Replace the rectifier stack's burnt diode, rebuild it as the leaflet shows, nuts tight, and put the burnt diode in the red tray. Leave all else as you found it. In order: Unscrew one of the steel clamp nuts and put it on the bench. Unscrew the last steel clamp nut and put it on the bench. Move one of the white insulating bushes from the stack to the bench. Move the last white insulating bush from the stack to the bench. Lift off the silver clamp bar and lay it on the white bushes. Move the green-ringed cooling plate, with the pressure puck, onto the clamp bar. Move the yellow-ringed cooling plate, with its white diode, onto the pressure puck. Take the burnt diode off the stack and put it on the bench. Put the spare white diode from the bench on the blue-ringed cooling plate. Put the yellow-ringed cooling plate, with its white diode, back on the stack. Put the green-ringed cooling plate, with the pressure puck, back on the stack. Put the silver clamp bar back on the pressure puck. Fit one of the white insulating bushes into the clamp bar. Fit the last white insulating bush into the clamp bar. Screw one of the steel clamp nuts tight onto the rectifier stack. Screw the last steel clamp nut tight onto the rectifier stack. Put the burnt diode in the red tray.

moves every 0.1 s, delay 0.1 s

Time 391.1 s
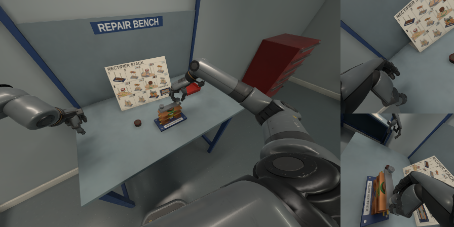C547 R511610380500600500400500504026t517520624i525562625m506562625r487540566e590571313 L399605327500600500547500412053t517489623i527419625m506419624r487460566e375534226 E480547

Rt502525494i499490496m500490495r500500497
Rt504536487i499483493m500483492
Rt504536485i498480492m500481491r500500497
Rt504536484i498478491m500479490r500500497
Rr500500497
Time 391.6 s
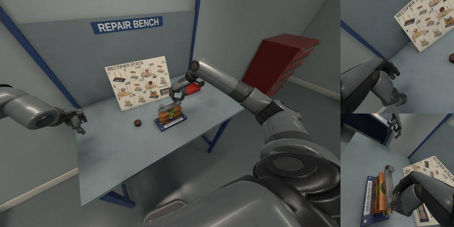C547 R511610380500600500400500504017t517527623i525561624m506562624r487540563e590571313 L399605327500600500547500412053t517489623i527419625m506419624r487460566e375534226 E480547

Rr500500497
Rt504536484r500500497
R501500501500506500500
R500500501500517500500m500479489r500501498
R500500501500526500500
